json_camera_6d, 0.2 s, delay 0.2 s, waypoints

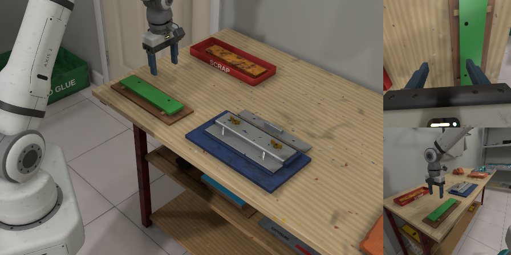R -83 -188 1419, 4 76 65, -72 47 -51, 73. Base. Camera 1586, 1 -79 -62
{"arm": {"position": [-0.083, -0.188, 1.419], "rotation": [0.698, 0.446, -0.561, -0.716, 0.474, -0.514], "gripper": 0.073}, "base": [0.000, 0.000, 0.000]}

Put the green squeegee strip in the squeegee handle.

{"arm": {"position": [-0.128, -0.149, 1.400], "rotation": [0.698, 0.444, -0.562, -0.716, 0.426, -0.553], "gripper": 0.073}, "base": [0.000, 0.000, 0.000]}
